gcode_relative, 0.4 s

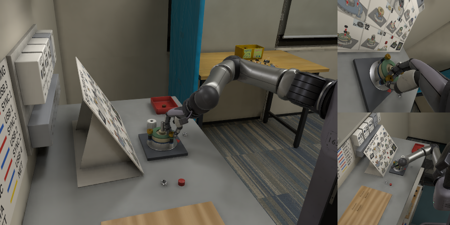R 392 -405 74, 3 -12 -99, 17 -98 13, 11, tips 11 27 104, 20 51 105, 5 51 105, -9 35 47. Base. Camera 872 263 546, -51 -74 -43, -83 56 4

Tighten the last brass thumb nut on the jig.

G91 G1 X-1.2 Y-0.3 Z6.2 A0.3 B0.4 C23.7 S19.1
M100 (thumb) -3.0 -18.1 4.7
M100 (index) 1.2 9.9 2.3
M100 (middle) 0.1 10.9 3.5
